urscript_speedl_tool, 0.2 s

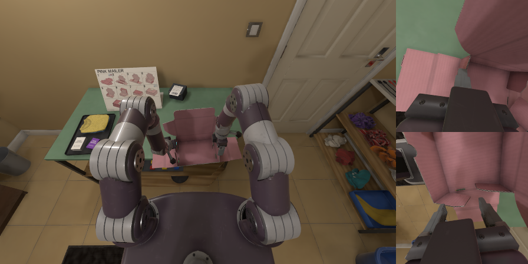R 121 764 425, 0 100 -5, -12 5 99, 78. L -147 787 462, 13 81 57, 96 -24 12, 0. Base. Head 0 54. Camera 1606, 0 82 57, 100 0 0

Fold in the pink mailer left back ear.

speedl(in_tool([0.004, 0.013, 0.004, -0.13, -0.01, 0.00]), a=5) # right
rq_move(44) # right
speedl(in_tool([0.000, 0.000, 0.000, 0.00, 0.00, 0.00]), a=5) # left
rq_move(255) # left
set_base([0.000, 0.000, 0.00])
set_head([0.00, 0.00])
